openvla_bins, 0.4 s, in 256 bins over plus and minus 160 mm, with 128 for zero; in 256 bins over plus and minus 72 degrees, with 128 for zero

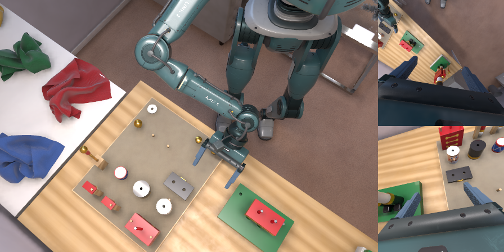R 70 141 910, -42 78 47, -81 -55 20, 106. L 488 37 464, 0 34 94, 99 10 -4, 110. Base. Camera 1767, 0 -34 -94

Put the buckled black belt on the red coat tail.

66 145 148 128 129 128 246 128 128 128 128 128 128 255 128 128 128
